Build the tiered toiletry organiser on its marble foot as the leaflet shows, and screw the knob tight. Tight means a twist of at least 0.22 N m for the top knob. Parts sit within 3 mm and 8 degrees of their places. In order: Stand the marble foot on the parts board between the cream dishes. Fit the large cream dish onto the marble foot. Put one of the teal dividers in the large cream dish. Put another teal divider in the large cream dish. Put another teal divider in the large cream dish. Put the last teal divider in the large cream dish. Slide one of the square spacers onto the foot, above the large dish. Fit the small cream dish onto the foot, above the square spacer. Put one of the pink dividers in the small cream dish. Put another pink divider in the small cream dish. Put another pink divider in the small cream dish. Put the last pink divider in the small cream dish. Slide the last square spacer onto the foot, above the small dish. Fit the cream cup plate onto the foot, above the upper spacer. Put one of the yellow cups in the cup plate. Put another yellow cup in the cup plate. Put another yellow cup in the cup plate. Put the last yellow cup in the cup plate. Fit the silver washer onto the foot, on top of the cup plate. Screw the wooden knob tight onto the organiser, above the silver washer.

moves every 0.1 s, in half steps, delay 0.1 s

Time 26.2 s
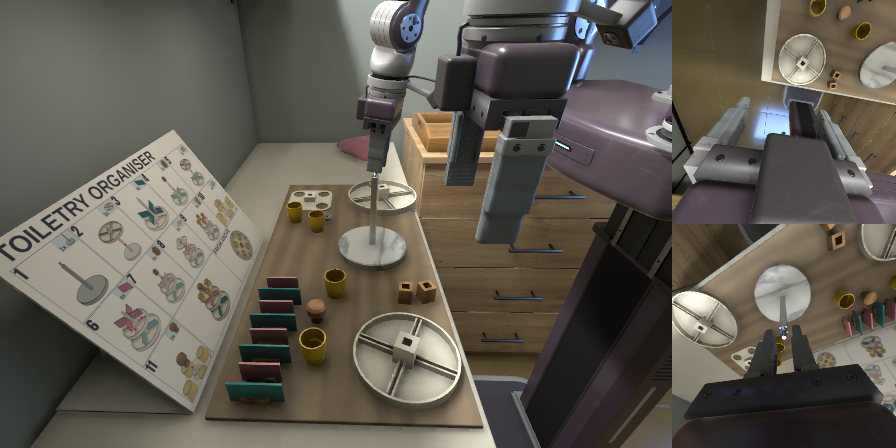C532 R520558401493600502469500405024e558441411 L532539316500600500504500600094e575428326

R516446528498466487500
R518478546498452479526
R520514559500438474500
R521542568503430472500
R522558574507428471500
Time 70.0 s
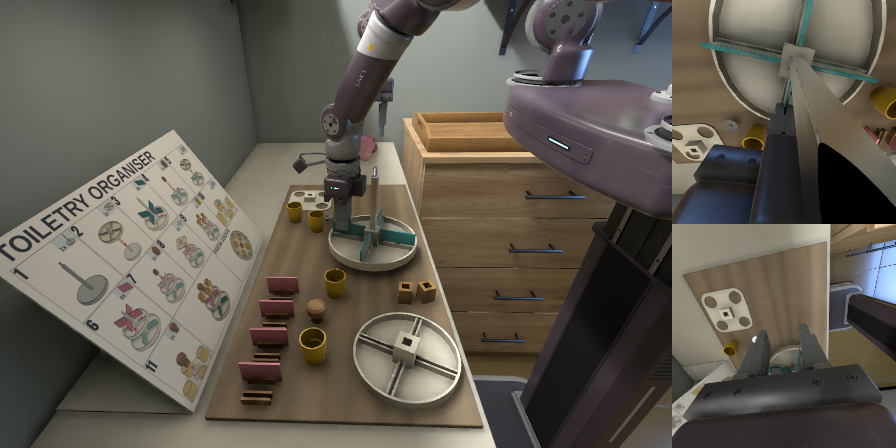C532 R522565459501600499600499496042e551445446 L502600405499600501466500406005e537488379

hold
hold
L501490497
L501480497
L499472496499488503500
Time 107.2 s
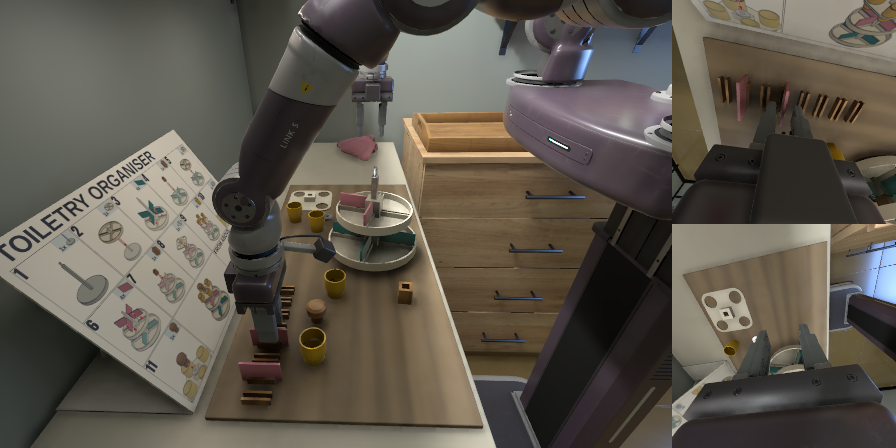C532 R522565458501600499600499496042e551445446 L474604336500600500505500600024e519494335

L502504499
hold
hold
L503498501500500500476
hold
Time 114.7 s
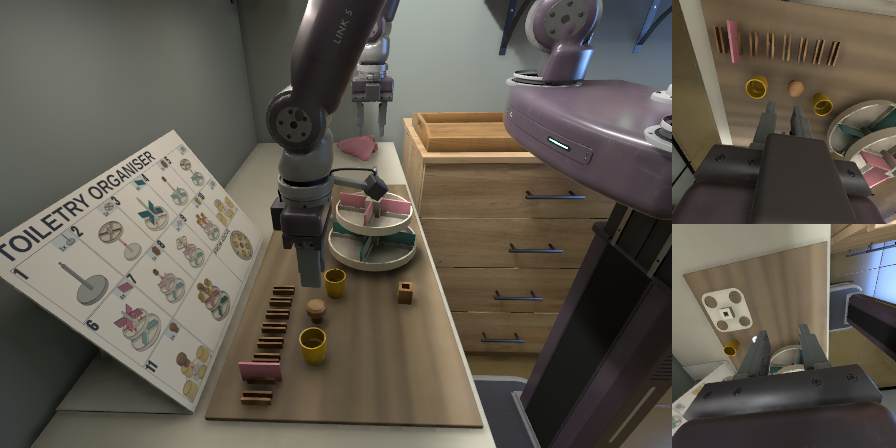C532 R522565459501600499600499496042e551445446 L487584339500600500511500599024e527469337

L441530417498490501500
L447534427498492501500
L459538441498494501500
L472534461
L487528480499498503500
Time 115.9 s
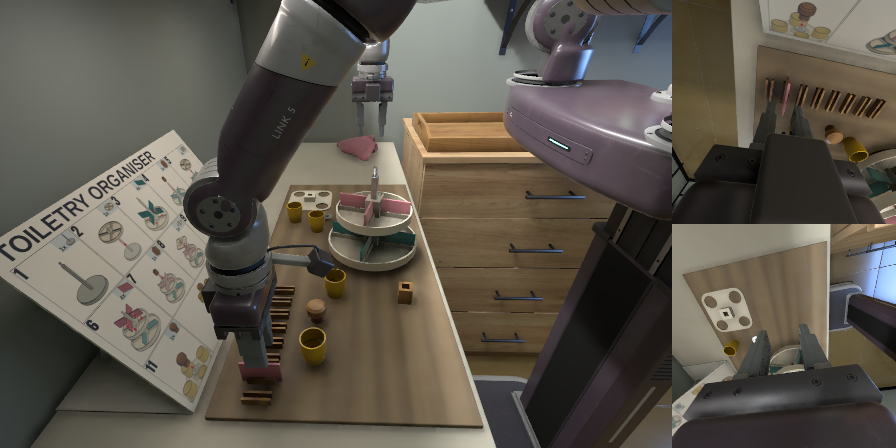C532 R522565458501600499600499496042e551445446 L474596321500600500504500600024e520487325

hold
hold
hold
L503506501
L503516501
L503524501
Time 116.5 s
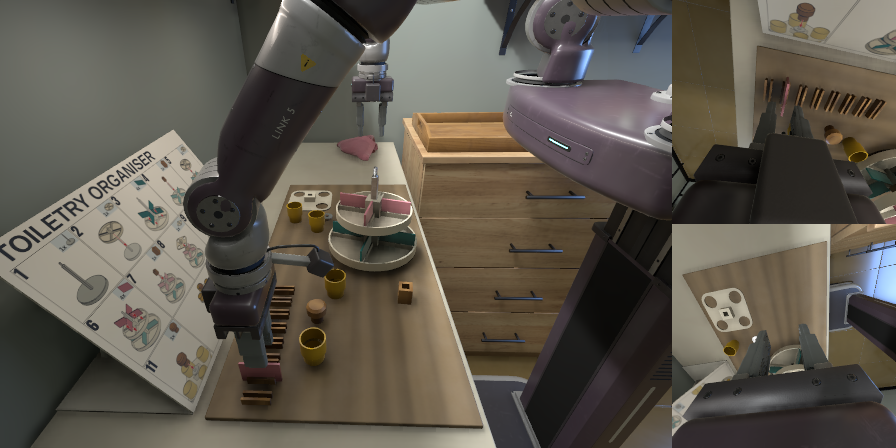C532 R522564458501600499600499496042e551445446 L474597321500600500504500600024e520489326

L503528501
L500526500
L503522501
L503514501
L502510499
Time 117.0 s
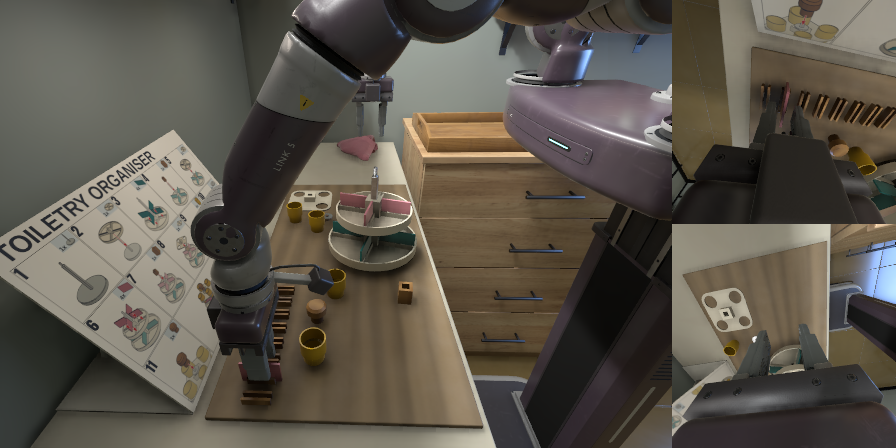C532 R522565458501600499600499496042e551445446 L474604322500600500504500600024e519495326

hold
hold
L503498501500500500476
hold
hold
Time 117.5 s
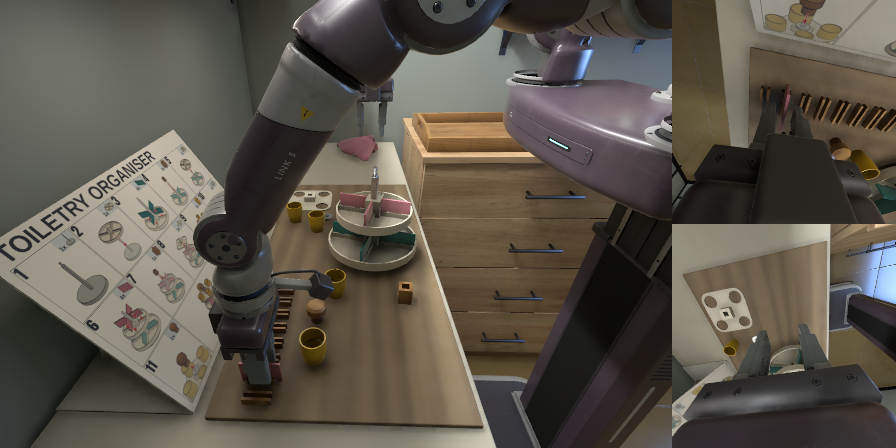C532 R522564458501600499600499496042e551445446 L473605321500600500504500600009e519495326

hold
hold
hold
L502482499
L503462501500498500500
L514438510500490500500
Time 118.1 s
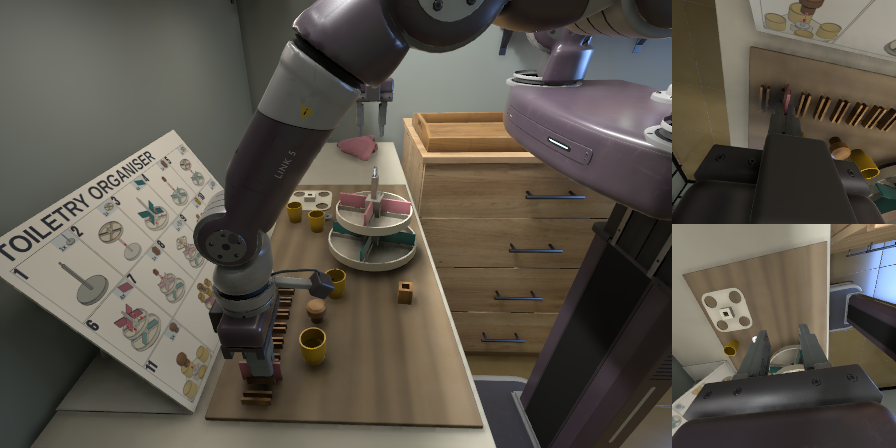C532 R522565458501600499600499496042e551445446 L473603321500600500504500600003e520492326

L527422523500480500500
L546424541499476498500
L561436556501474497500
L569450565502474499500
L574460569501476497500
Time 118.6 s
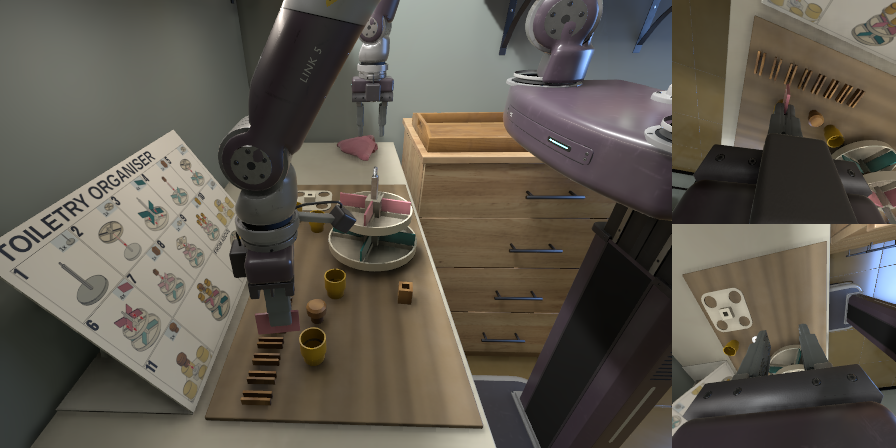C532 R522565458501600499600499496042e551445446 L484585332499600499484501599003e527469334

L575464570501476497500
L575466570502476499500
L577468569502478499500
L577466569501478497500
L575466570501476497500
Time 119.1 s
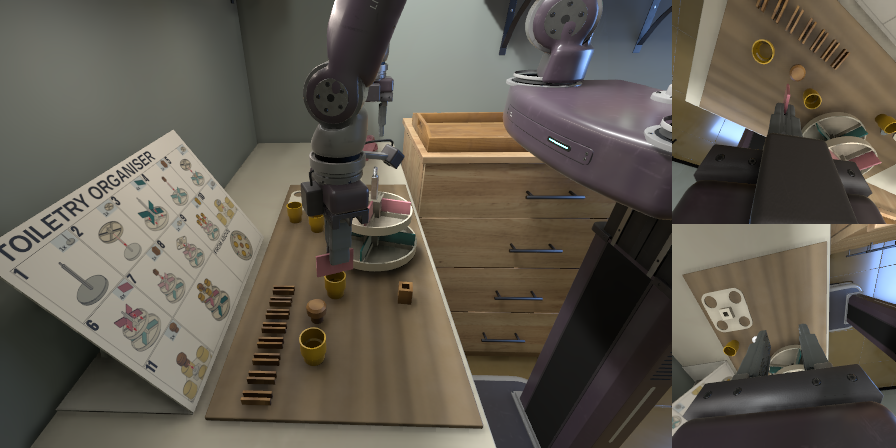C532 R522565459501600499600499496042e551445446 L504575351499600499463500593003e538455347

L575466570502476499500
L577466569503476498500
L577466569503476498500
L575468570502476499500
L573470574502478499500
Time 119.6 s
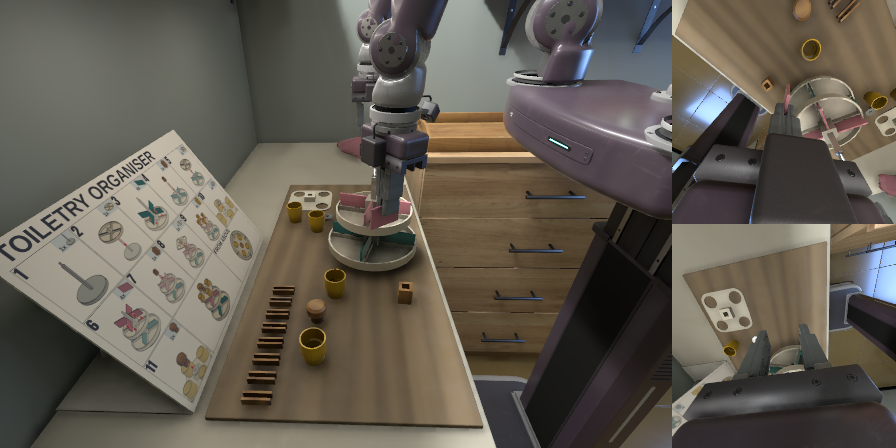C532 R522565459501600499600499496042e551445446 L524566371499600500443500582003e553445358

L571476578501476497500
L567480583501476497500
L553488592503476498500
L536496598503476498500
L508498600502476499500
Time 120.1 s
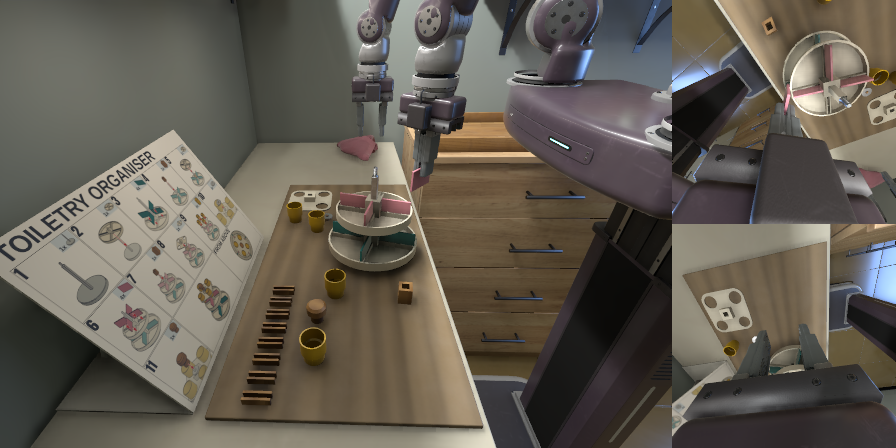C532 R522565459501600499600499496042e551445446 L540561394499600499426500567003e565444371

L484498596503476501500
L458498571503476501500
L437502539503476501500
L432520513503476501500
L441538501501478502500
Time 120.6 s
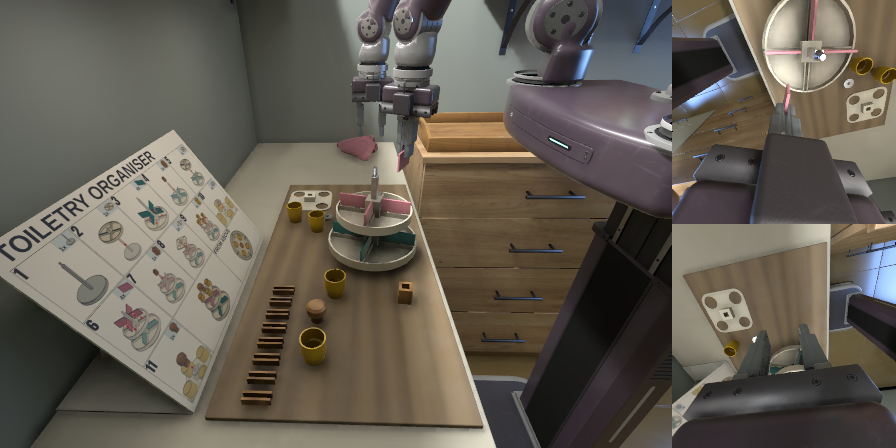C532 R522565459501600499600499496042e551445446 L530562413500600499412500548003e558454378

L462552496501480502500
L482558498501482502500
L493548497501488502500
L498528497501494502500
L501512497501496502500
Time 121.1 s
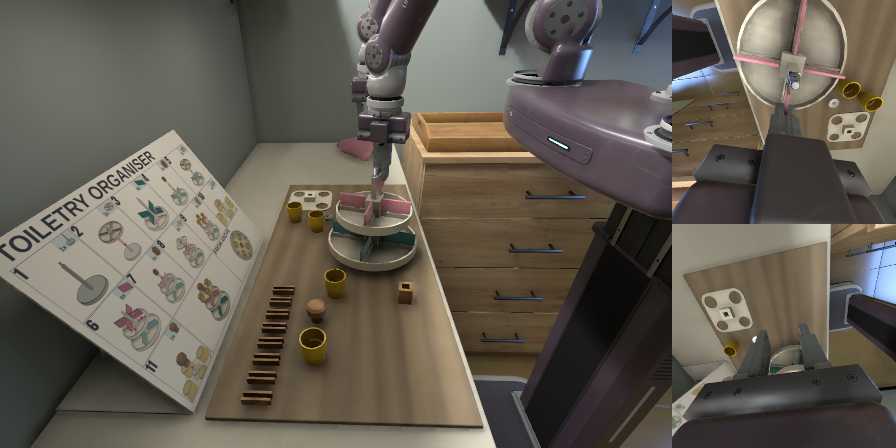C532 R522565459501600499600499496042e551445446 L522575412500600500406500534003e552463382

hold
hold
hold
hold
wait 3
L499502491
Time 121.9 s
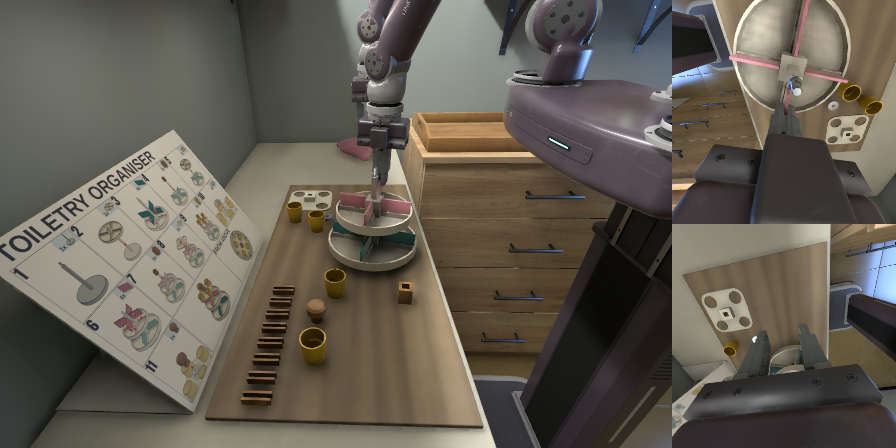C532 R522565459501600499600499496042e551445446 L522576412499600500406499533003e552464382

L498506487503500501500
L501510490
L502512496
L502514499
L502514499
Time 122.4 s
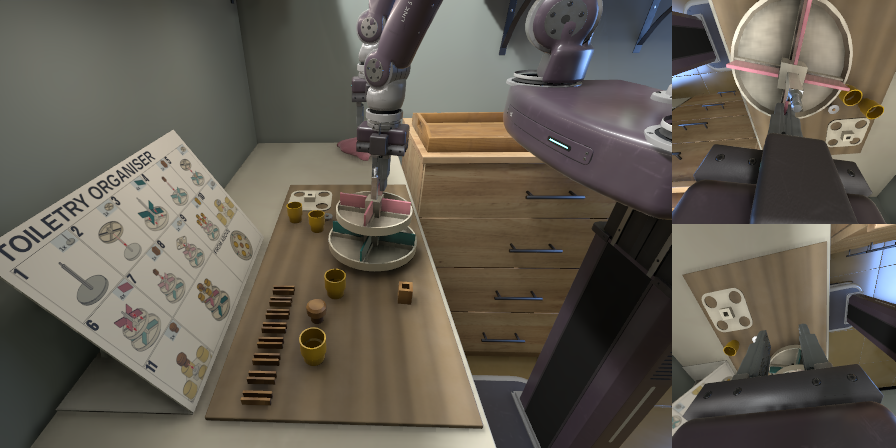C532 R522565459501600499600499496042e551445446 L522580411499600501406499533003e551466382

L501512497
L502508496500502500500
hold
hold
hold
L502500499500500500513
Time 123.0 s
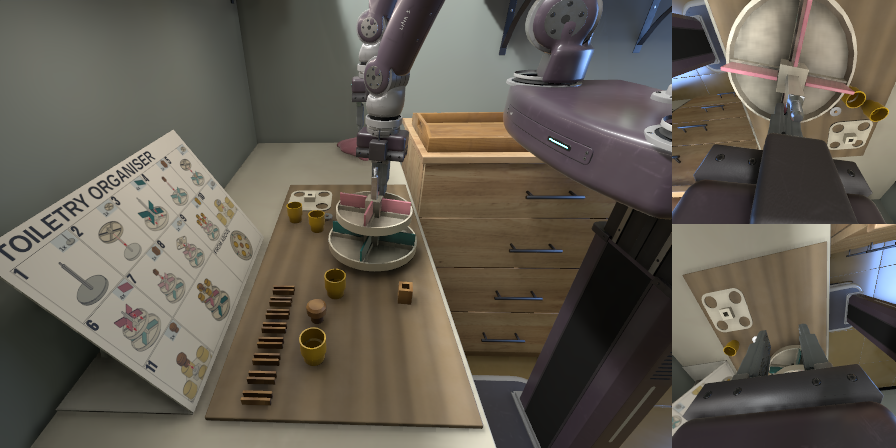C532 R522565459501600499600499496042e551445446 L522582411499600501406499534003e550467382

hold
hold
hold
L502488496
L502474496
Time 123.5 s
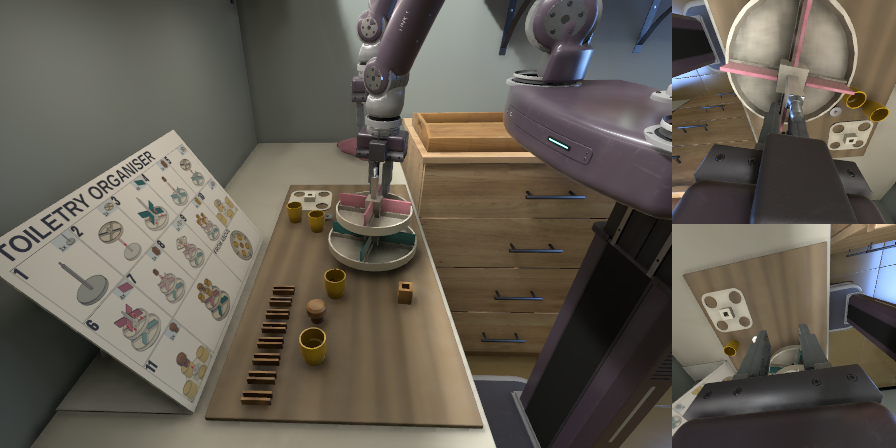C532 R522565459501600499600499496042e551445446 L522582411499600501406499534016e550467382

L503452498
L503424498
L504408492
L506402484501498497500
L510418465502496496500
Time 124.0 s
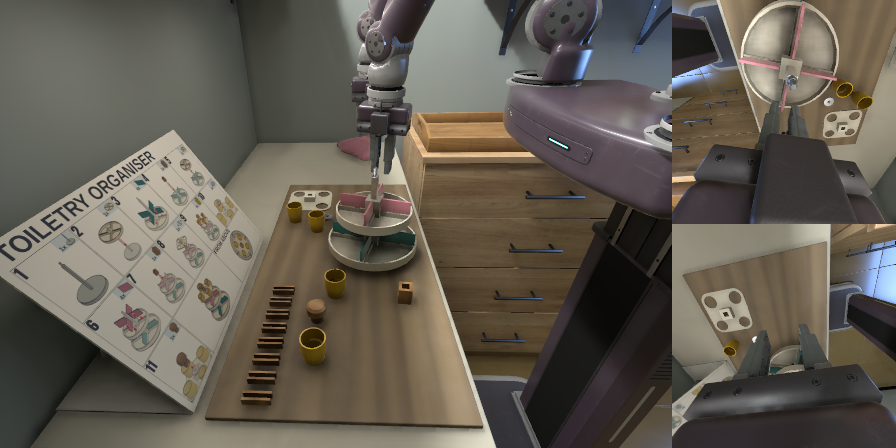C532 R522565459501600499600499496042e551445446 L522564410499600501406499534016e556453375

L512444442503494498500
L513476422505492497528
L514506409507492496500
Re500502500 L516528404507492496500e481484457
L516536404508490497500
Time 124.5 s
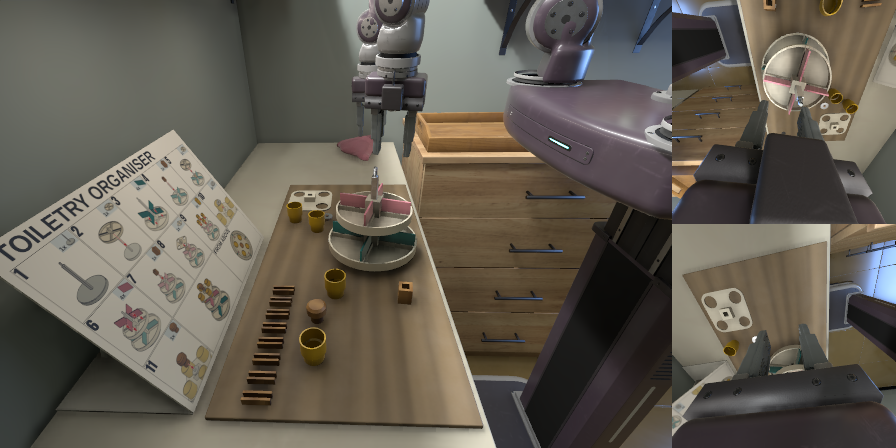C532 R522565459501600499600499496042e551445446 L525556391502600507404500528044e557443361

L515542406508490497500
L514548409506492498500
L513560417506492498500
L512572430506492498500
L511584445
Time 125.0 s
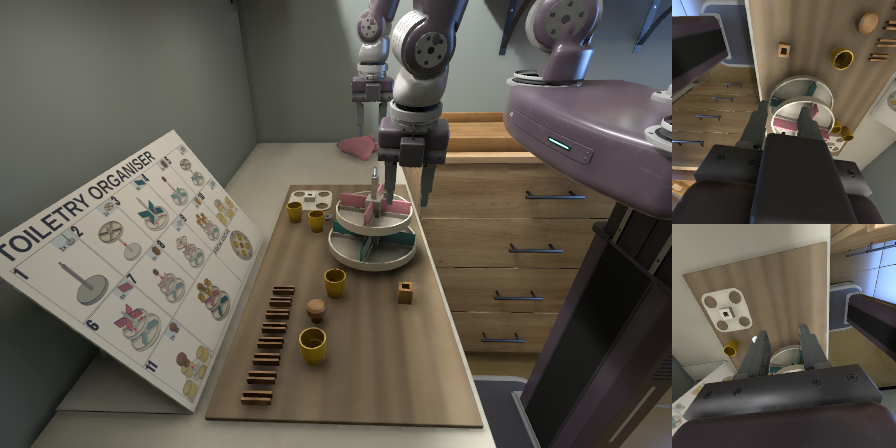C532 R522565459501600499600499496042e551445446 L529570368504599515402501519044e548450350

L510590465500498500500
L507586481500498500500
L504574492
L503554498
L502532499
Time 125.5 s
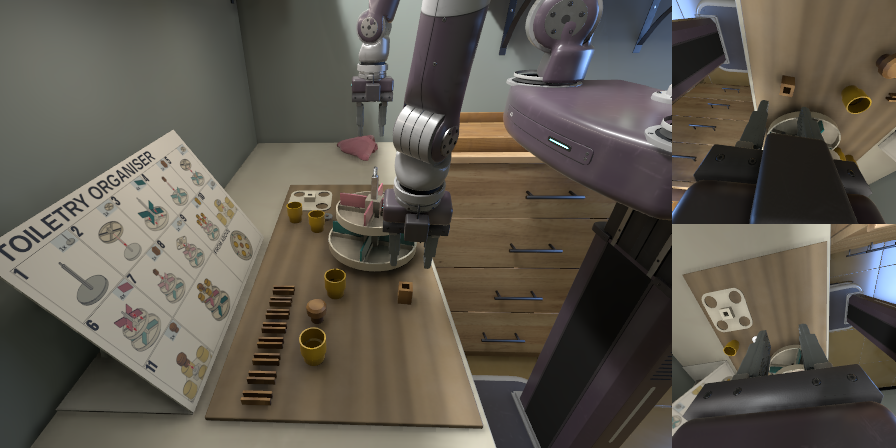C532 R522565459501600499600499496042e551445446 L531593361505599516402502517044e542469348

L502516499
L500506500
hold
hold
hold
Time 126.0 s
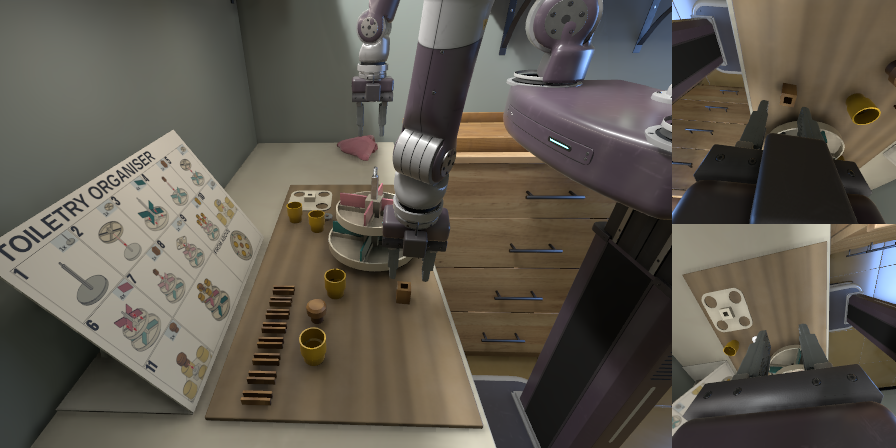C532 R522565459501600499600499496042e551445446 L531596361504599516402501518044e542472348

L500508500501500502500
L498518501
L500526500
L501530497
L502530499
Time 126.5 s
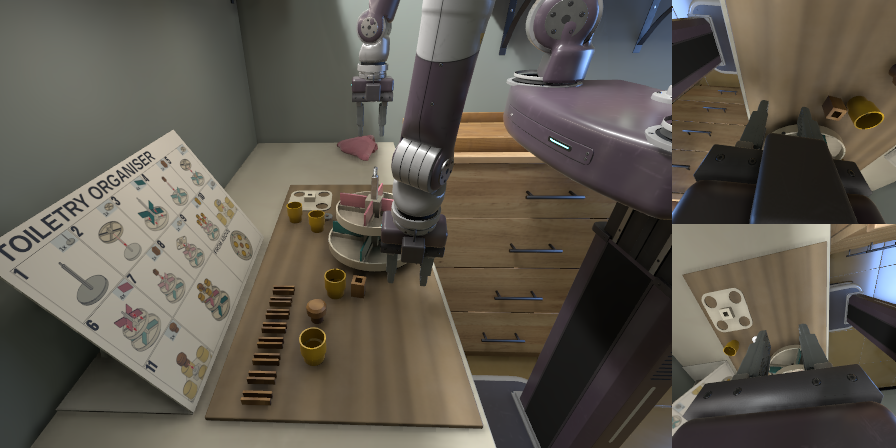C532 R522565459501600499600499496042e551445446 L530601361504599516402501518044e542477348

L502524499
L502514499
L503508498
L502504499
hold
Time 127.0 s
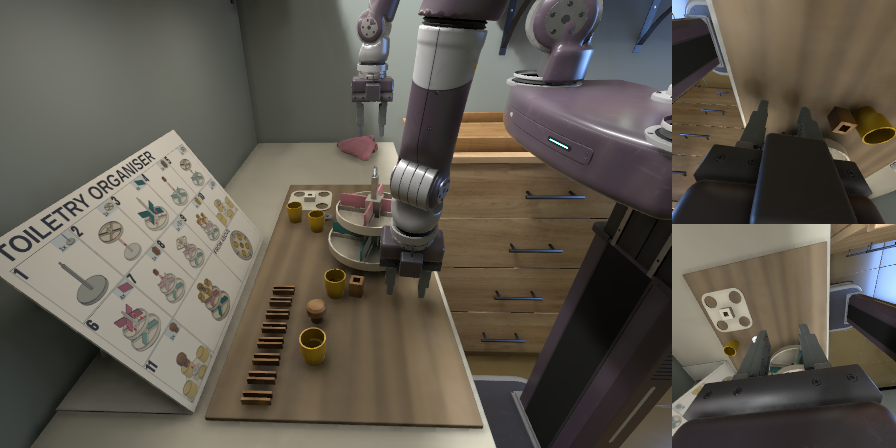C532 R522565459501600499600499496042e551445446 L530606361504599516402501518044e542482348

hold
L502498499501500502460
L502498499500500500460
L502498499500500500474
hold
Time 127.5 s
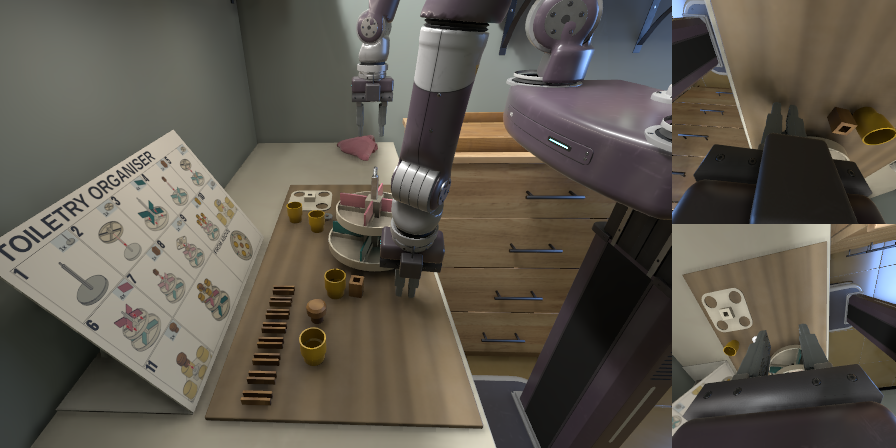C532 R522565459501600499600499496042e551445446 L530606361504599516402501518000e542482348

hold
hold
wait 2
L494488499498512501540
L484476501497528502540
L470462505494550502528
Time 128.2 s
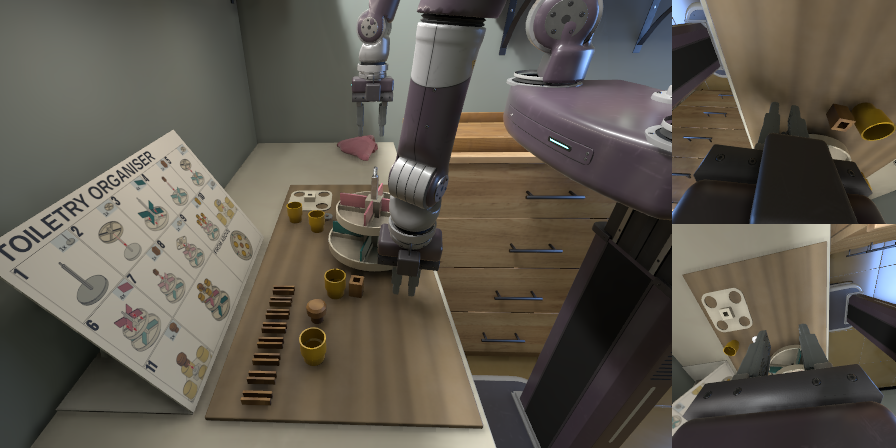C532 R522564458501600499600499496042e551445446 L528604362504599515404500528040e540479349

L459448508492568503500
L453442509492578503500
L452444510493582504500
L454456506493584507500
L460472505494584509500
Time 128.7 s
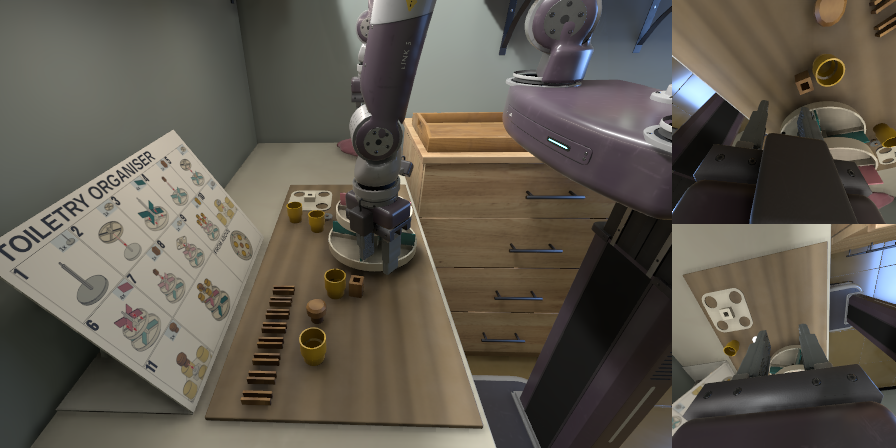C532 R522565459501600499600499496042e551445446 L515590364507600504447500585044e534467355

L469494504496582508500
L473512503498580508500
L481526500500570507500
L490532499499556506500
L496526501501538504500
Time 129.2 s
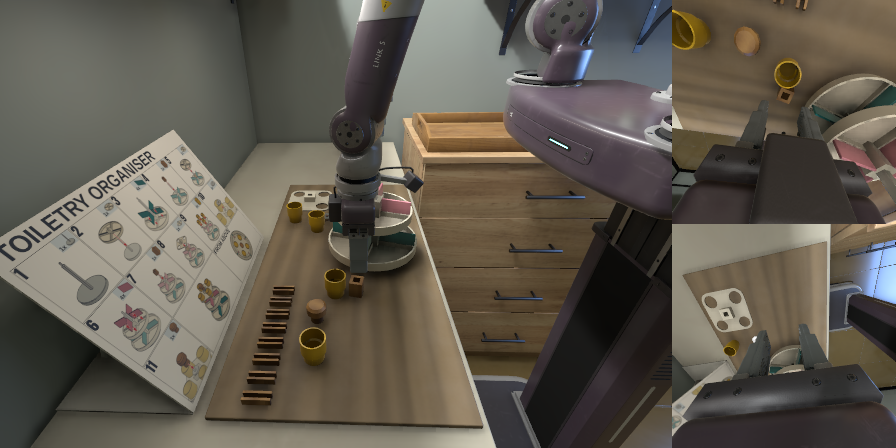C532 R522565459501600499600499496042e551445446 L508594365501600499515501599044e532472357

L502518499501522504500
hold
L503502498500502500500
hold
hold
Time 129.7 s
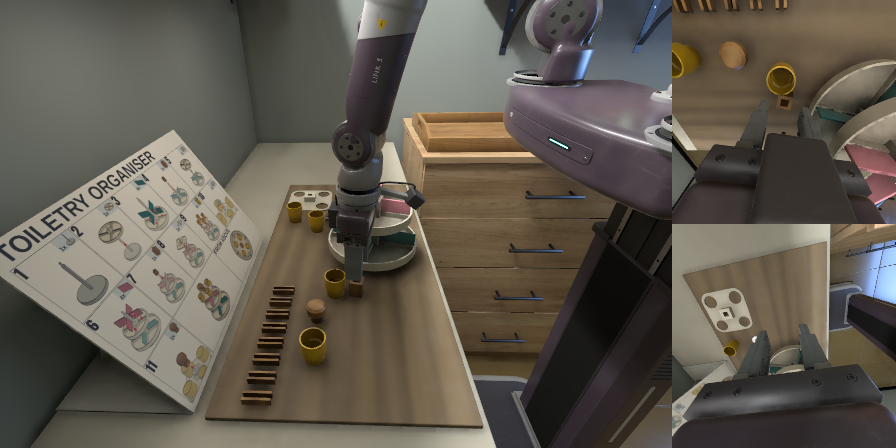C532 R522565459501600499600499496042e551445446 L508597365500600499525501597044e531474358

hold
hold
L502506499
L500516500501500502500
L502526499
L502530499
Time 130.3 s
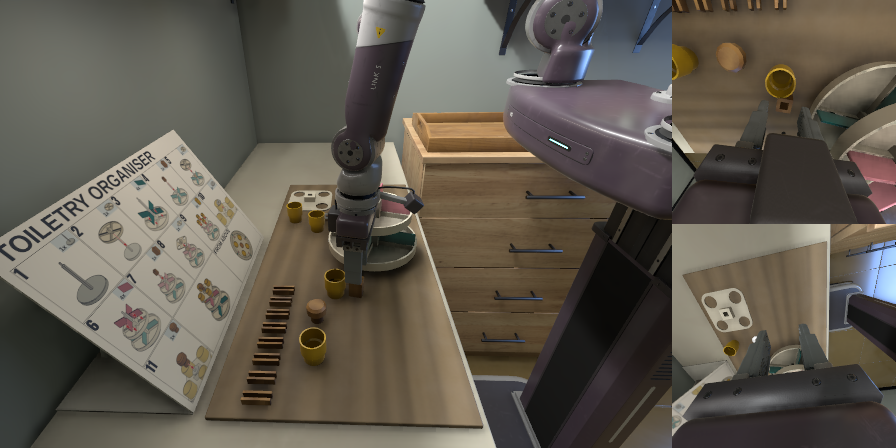C532 R522565459501600499600499496042e551445446 L508600366500600500525500597044e530477358

L502528499
L503524498
L502516499
L502508499
L502502499
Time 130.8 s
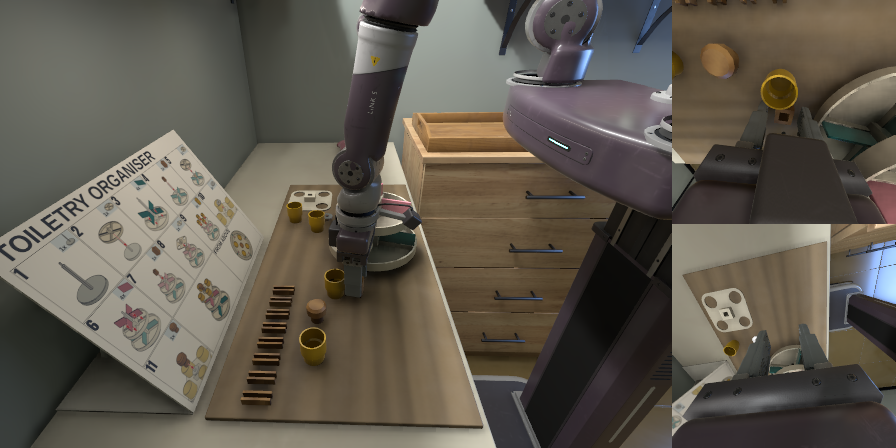C532 R522565459501600499600499496042e551445446 L508606366499600500525500597044e529483359

hold
L502498499500500500460
L502498499500500500460
L502498499500500500465
hold
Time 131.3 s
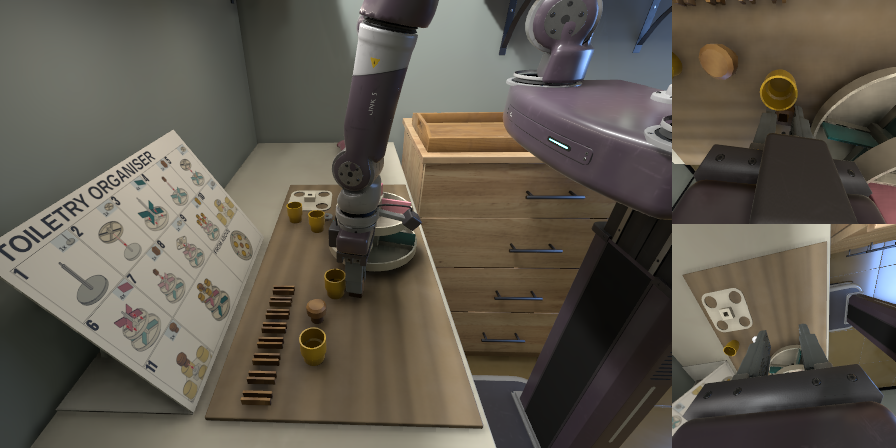C532 R522565459501600499600499496042e551445446 L508606366500600500525501597023e529483359

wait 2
L503484498
L502466499
L503438505500502500500
L506416513
L509404521500504500500
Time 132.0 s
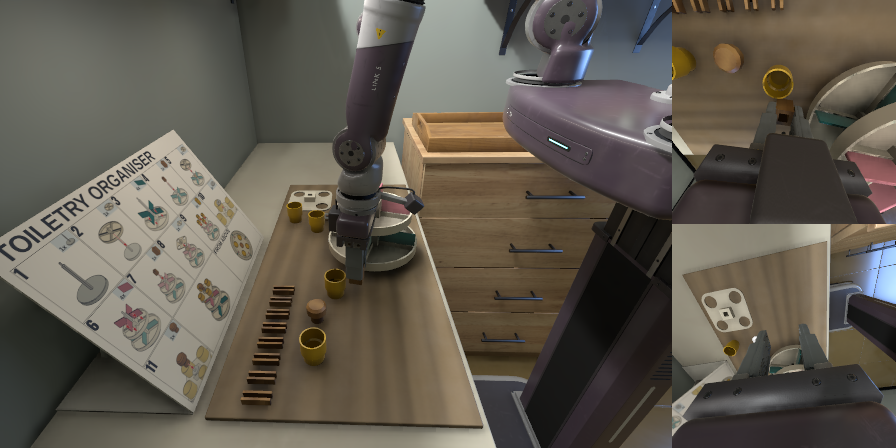C532 R522565459501600499600499496042e551445446 L508594367499600500526501597023e533472358

L511402528
L514404536501504497500
L516406542501504497500
L517408548499504498500
L519414554499506498500
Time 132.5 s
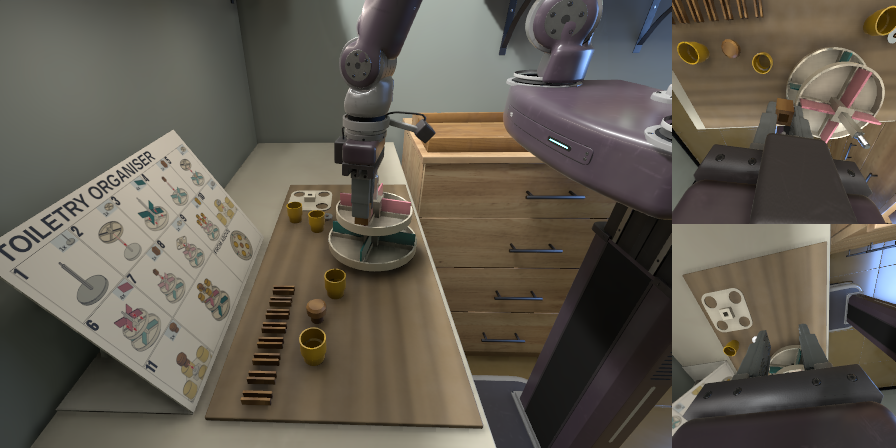C532 R522565459501600499600499496042e551445446 L511568378499600499529501596023e546453360

L521424565
L525440570502504499500
L523460568502504499500
L520478559501504497500
L515490541
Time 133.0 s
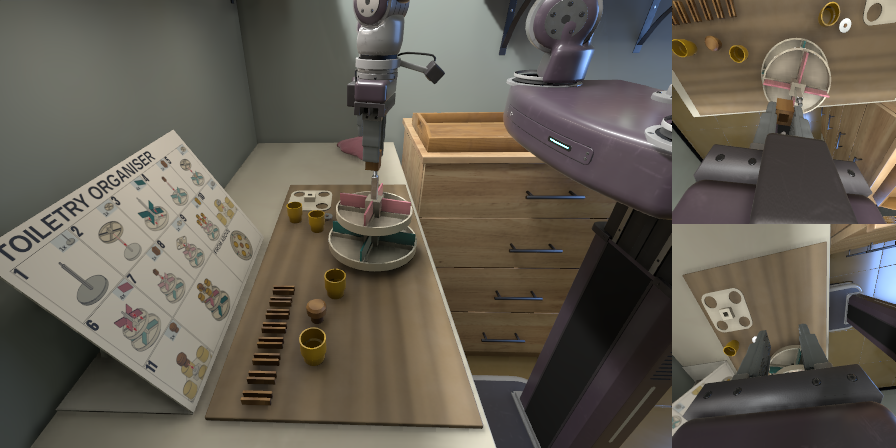C532 R522565459501600499600499496042e551445446 L517554396499600499533501594023e555447366

L509494525
L507498510501500502500
hold
hold
hold
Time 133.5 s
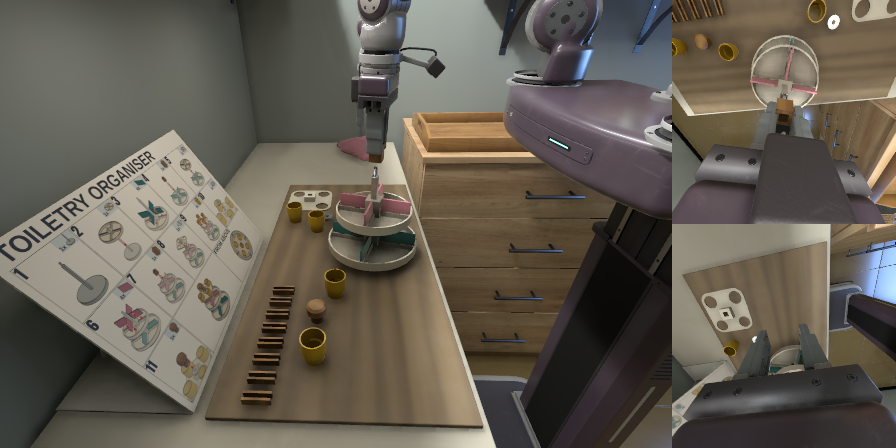C532 R522565459501600499600499496042e551445446 L518554399499600499533501594023e556447368

L502508499
L502516499
L502518499
L501516497
L502518496
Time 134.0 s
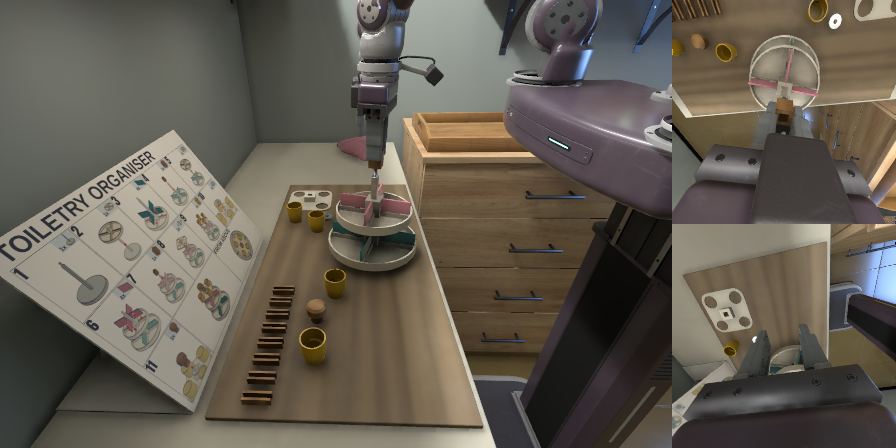C532 R522565459501600499600499496042e551445446 L517558399499600499533501594023e554450369

L503522498
L502528499
L502536499
L502542496
L502540499
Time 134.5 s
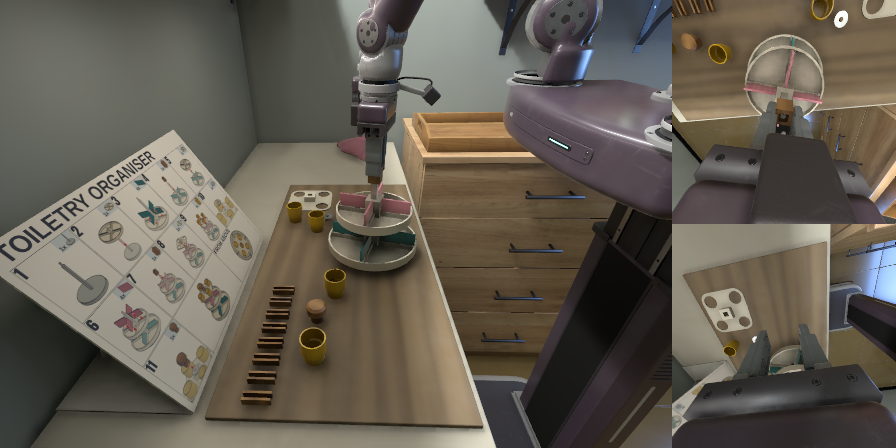C532 R522565459501600499600499496042e551445446 L517567399499600499534501594023e551455372

L503532498
L502524496
L502516496
L502508499
L502504499
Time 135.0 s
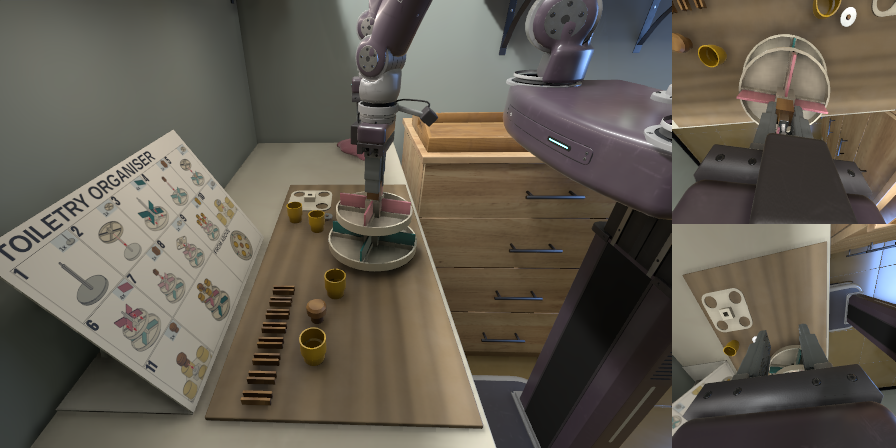C532 R522565459501600499600499496042e551445446 L517574399499600499533501594023e549460374

hold
hold
L502498496500500500513
hold
hold
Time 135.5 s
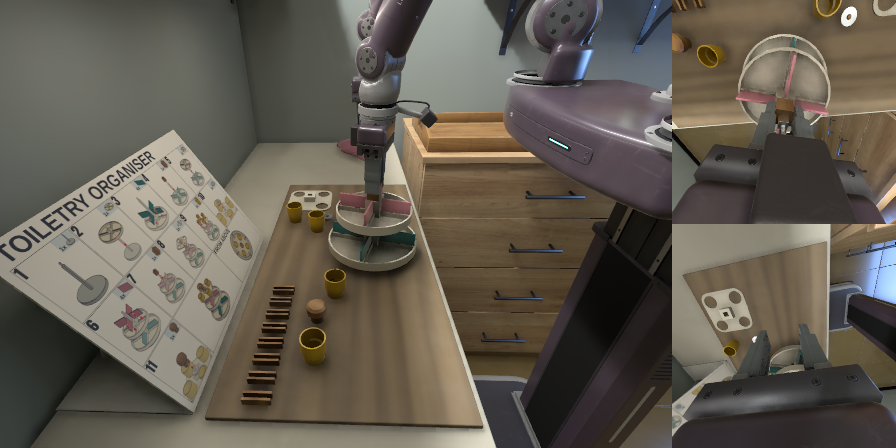C532 R522565459501600499600499496042e551445446 L517574399499600499534501594036e549460374

hold
R496502498500500500508 L503490498
R486508500 L503474498
R468520499 L503448493
R445534500 L501420483
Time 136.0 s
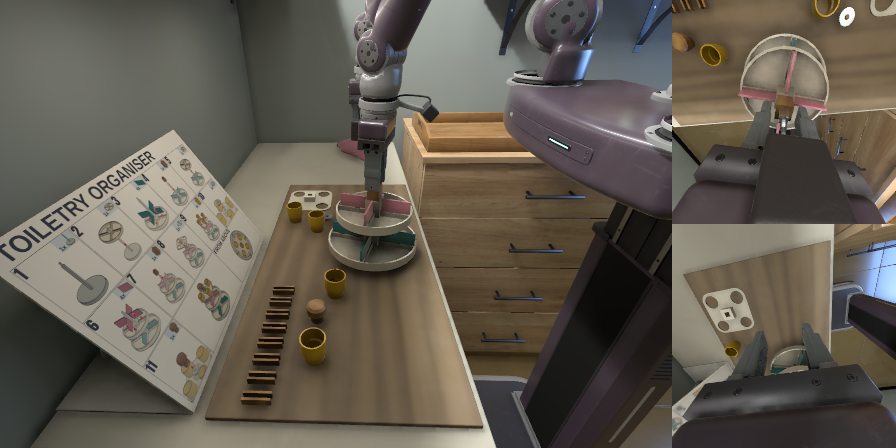C532 R518567459501600499600499496050e548448447 L518568399499600499534501594036e551456372

R429544501 L500416460500502500500
R423548500 L499432429
R421552500 L499460407
R419552501 L497486394
R420552502 L496504388
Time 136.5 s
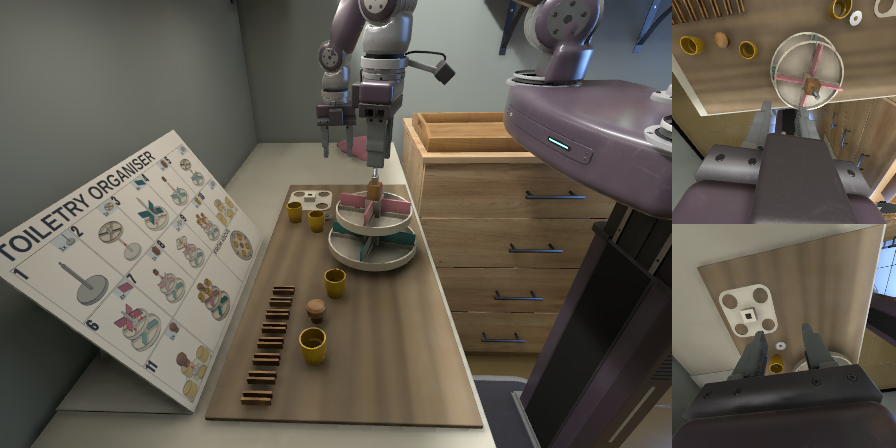C532 R497581460502600499600498496050e534467447 L517554379499600500535500594036e556443357

R425554502 L497512387
R440554499 L498514388
R457548500 L498512388
R474538500 L498512388
R488526500 L498512388
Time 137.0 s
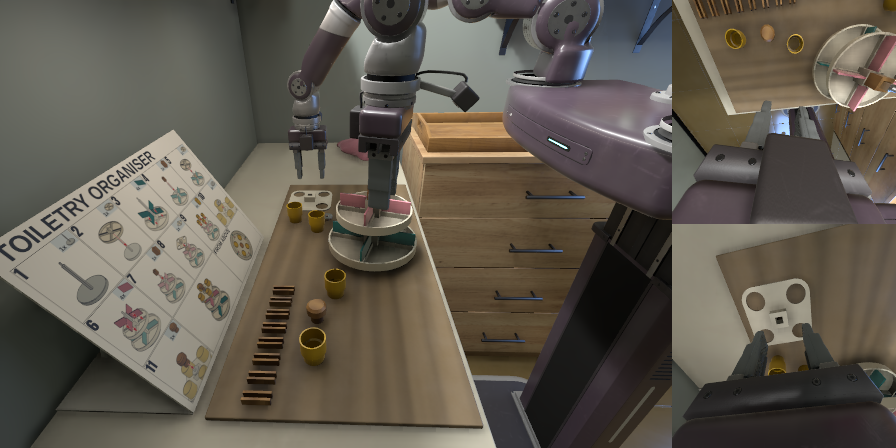C532 R481595460502600499600498496050e526487447 L516558350499600500535500594036e553441342

R497514499501502502500 L499514386
L497514387
R502500499 L498514388
L497514390497500499500
R502498499 L498512398
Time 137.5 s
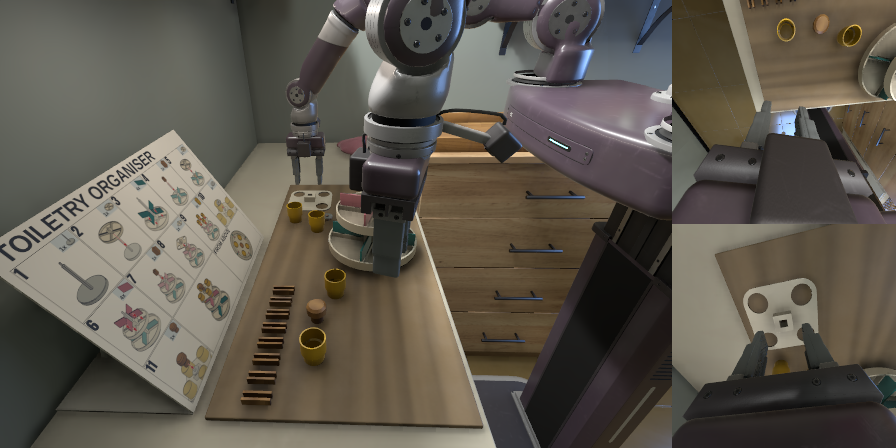C532 R481598460501600499600499495050e526489447 L515562320500600501535500594036e549444325

L498510413
L499506433
L501504458
L502502477
hold
